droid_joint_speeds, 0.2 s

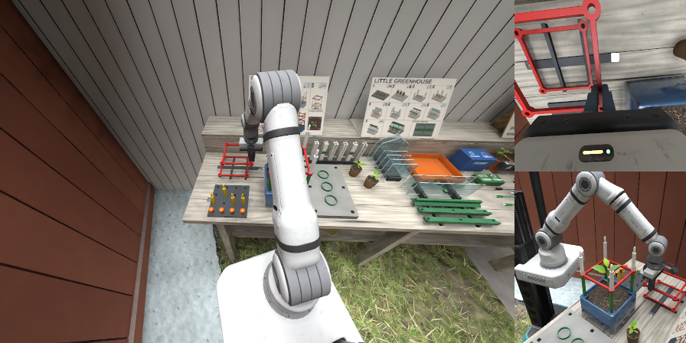R joints 5 38 96 0 46 16, 624 -47 114, -1 0 -100, -35 -94 0, 7. Torso joints 465. Base. Head -18 48. Camera -1 126 735, 64 -21 -74, -31 -95 0

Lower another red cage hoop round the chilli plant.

[0.01, -0.35, -0.12, 0.00, 0.48, -0.01, 1.00, 0.000, 0.000, 0.000, 0.00, 0.00, 0.00]
